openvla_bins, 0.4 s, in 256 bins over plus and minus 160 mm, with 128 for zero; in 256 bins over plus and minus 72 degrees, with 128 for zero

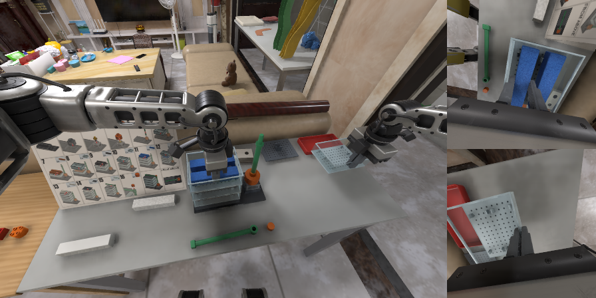R 444 51 571, 0 68 74, 22 72 -66, 3. L -24 68 470, 0 67 74, -18 -73 66, 28. Base. Camera 1314, 0 -68 -74

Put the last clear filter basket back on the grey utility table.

128 124 123 128 128 128 0 128 128 128 128 128 128 0 128 128 128
